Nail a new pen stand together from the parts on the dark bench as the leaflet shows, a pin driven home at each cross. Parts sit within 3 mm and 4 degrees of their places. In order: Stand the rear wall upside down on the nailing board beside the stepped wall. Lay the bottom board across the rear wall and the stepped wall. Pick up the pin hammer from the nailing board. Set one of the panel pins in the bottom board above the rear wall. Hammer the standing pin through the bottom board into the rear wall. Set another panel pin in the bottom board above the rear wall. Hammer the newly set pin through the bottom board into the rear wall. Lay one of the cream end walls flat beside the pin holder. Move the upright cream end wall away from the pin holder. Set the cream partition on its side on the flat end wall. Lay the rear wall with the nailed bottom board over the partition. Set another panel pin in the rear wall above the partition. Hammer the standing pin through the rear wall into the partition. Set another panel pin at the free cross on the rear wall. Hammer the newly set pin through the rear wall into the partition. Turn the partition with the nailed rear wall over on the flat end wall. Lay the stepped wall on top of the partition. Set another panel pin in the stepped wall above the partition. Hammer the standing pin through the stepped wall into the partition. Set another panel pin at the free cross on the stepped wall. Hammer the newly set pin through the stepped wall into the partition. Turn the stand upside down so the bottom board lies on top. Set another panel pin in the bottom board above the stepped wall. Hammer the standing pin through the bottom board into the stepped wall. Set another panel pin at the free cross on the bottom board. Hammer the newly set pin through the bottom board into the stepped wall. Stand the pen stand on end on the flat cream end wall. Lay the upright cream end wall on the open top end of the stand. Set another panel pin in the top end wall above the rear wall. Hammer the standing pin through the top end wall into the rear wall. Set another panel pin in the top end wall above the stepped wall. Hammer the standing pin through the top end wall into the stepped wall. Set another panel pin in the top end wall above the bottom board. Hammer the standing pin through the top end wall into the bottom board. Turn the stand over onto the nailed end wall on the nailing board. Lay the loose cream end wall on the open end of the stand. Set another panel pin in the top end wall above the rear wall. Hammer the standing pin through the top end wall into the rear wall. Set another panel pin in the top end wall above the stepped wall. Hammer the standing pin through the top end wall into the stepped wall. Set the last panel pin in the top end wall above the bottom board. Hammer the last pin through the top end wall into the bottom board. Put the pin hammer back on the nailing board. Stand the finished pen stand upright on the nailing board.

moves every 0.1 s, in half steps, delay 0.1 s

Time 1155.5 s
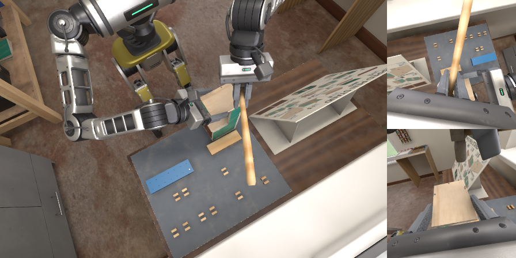C570 R511641322578548541548498412086e403644304 L523621308503590457400503498012e549598392

L504546501500500502500
L495412505
L500488492
L504614499
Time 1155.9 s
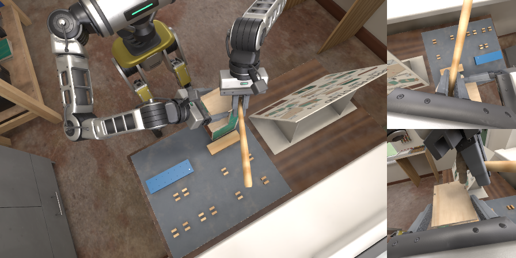C570 R511641322578548541548498412086e403644304 L524629307503590457400502497012e551603393

L504540501
L497412505
L501488494
L504612501
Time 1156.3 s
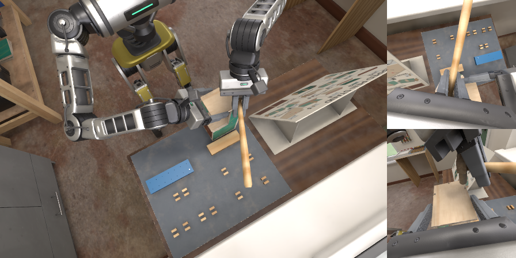C570 R511641322578548541548498412086e403644304 L524630307503590457400502497012e551603393

L504540501e505514505
L496400503e483438489
L494404493496500499500
L494486501
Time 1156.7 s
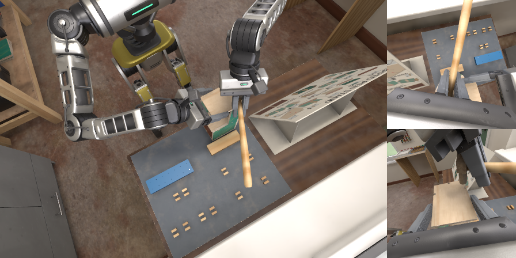C570 R511641322578548541548498412086e403644304 L524629307503590457400502497012e551602393

L502560498
L503570493
L500554498
L500532500
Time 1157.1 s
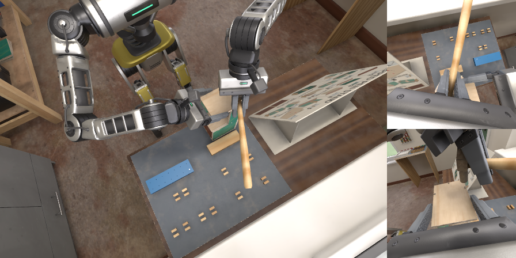C570 R511641322577548541548498412086e403644304 L524634307503590457400502497012e551605393

L502512500
hold
hold
hold
hold
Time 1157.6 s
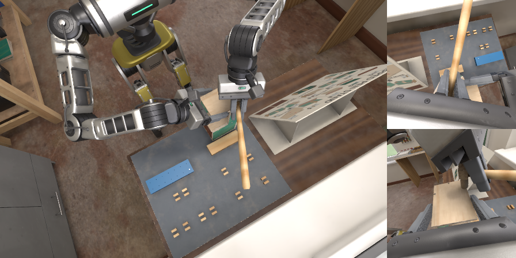C570 R511641322578548541548498412086e403644304 L524637307503590457400502497012e551606394

L502492500
L500470502
L500438502498500500500
L499424504
L498436502500500502500
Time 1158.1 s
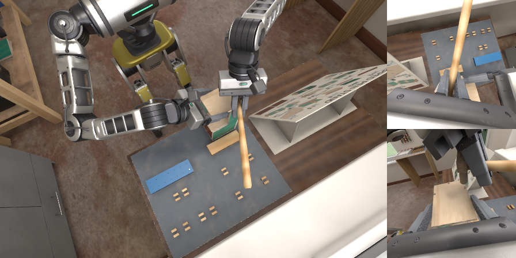C570 R511641322577548541548498412086e403644304 L524630307503590457400502497012e551603393

L498454500
L500476500
L502510500498500500500
L508610498
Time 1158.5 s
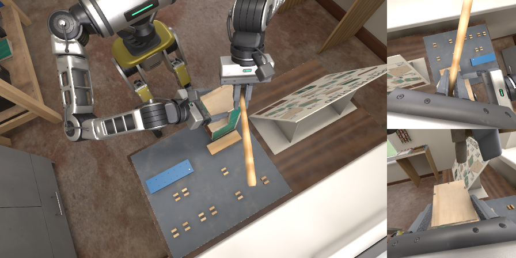C570 R511641322578548541548498412086e403644304 L523620308502590457400501497012e549598392

L512678498
L504548501
L495412505
L500486492
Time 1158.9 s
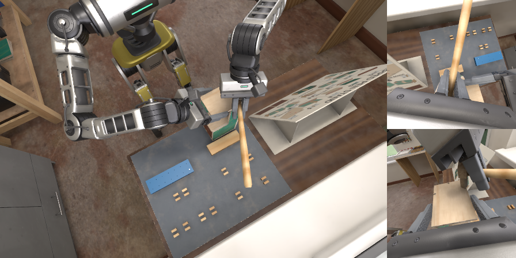C570 R511641323577548541548498412086e403644304 L525636309502591458400501497012e552607394

L504612499
L504540501
L496412503
L500488492
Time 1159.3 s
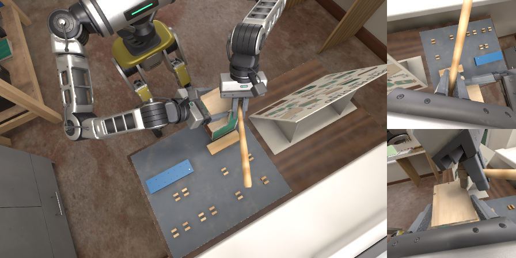C570 R511641323577548541548498412086e403644304 L525636308502591458400501497012e552607394

L504614501e516550517
L504540501
L497398505
L493402493
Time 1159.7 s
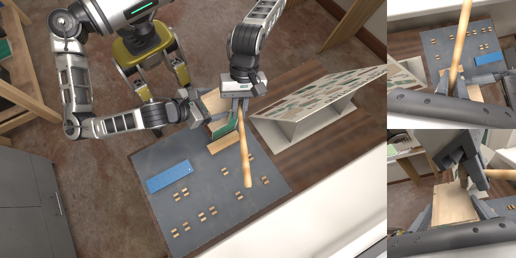C570 R511641323577548541548497412086e403644305 L525637308502591458400501497012e552606395

L494488501
L503562495
L505570493
L500552498
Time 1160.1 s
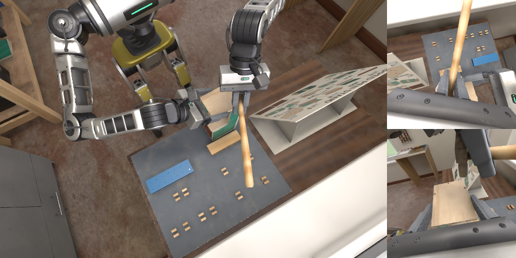C570 R511641322577548541548498412086e403644304 L524630307502590456400501497012e551603393

L500532502
L500514502
L500510500
hold
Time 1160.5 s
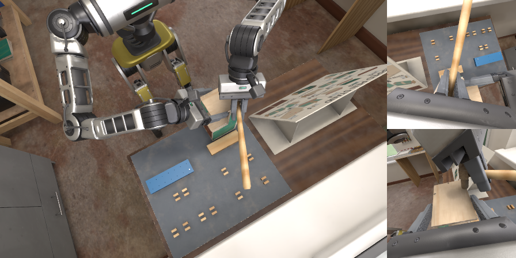C570 R511641322577548541548498412086e403644304 L524637307502590456400501497012e552607394

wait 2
L502512500
L504516499
L506526499
L505536497
L505544497
L507550496
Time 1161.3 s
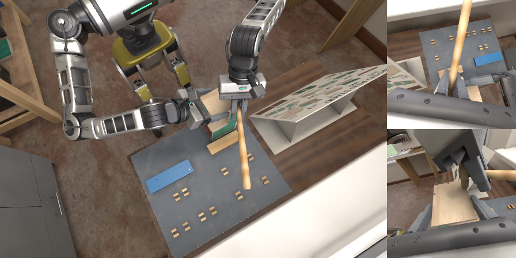C570 R511641322577548541548498412086e403644304 L524637307502590456400501497012e552607394

L507550496
hold
hold
hold
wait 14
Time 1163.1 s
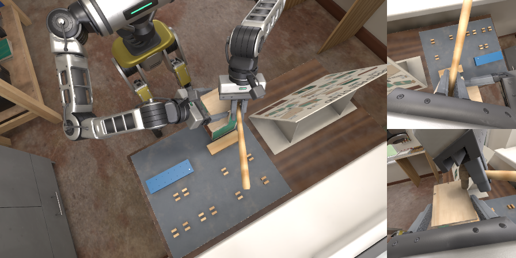C570 R511641323577548541548498412086e403644304 L524637307502590457400501498012e552607394

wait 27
L507546496
L505536497
L505524497
L504514497
L502508500
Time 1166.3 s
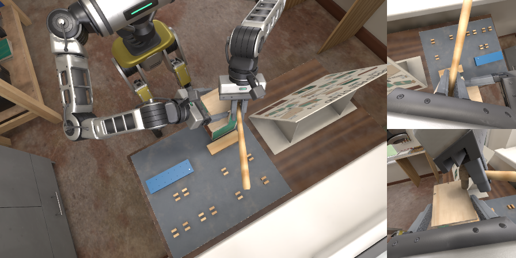C570 R511641322577548541548498412086e403644304 L524637307502590457400501497012e552607394

L502506500
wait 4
L502512500
L504516499
L504526497
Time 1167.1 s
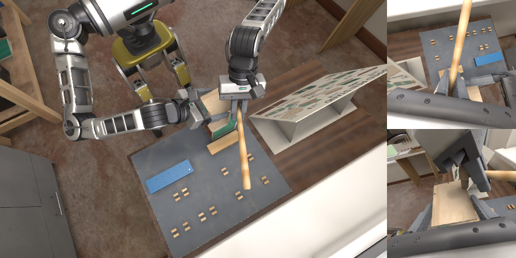C570 R511641322577548541548498412086e403644304 L524637307502590456400501497012e552607394

L505536497
L505544497
L507550496
hold
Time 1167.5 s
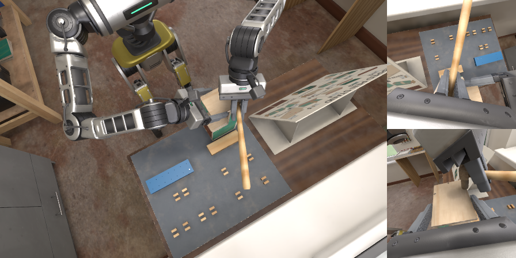C570 R511641323577548541548499412086e403644304 L524637307502590457400500498012e552607394

hold
L507550494
hold
hold
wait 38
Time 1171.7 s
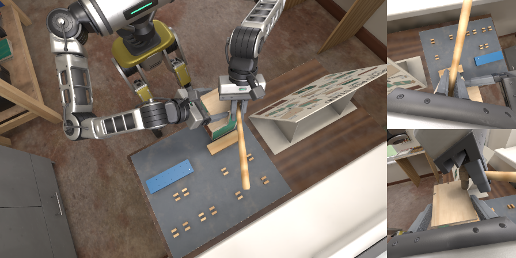C570 R511641323577548541547499412086e403644304 L524638307502590457400501498012e552607394

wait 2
L507546496
L507536496
L505524497
L504516497
L502508500
L502508500
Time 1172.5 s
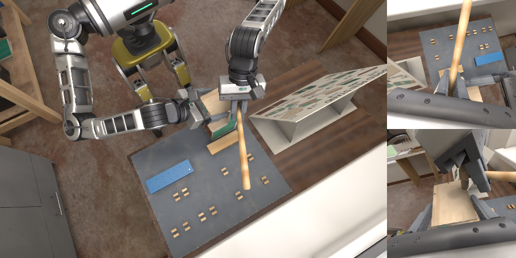C570 R511641322577548541548499412086e403644304 L524638307502590457400501497012e552607394

hold
L502508500
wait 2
L504512499
L504516499
L504526497
L505536497
L505544497
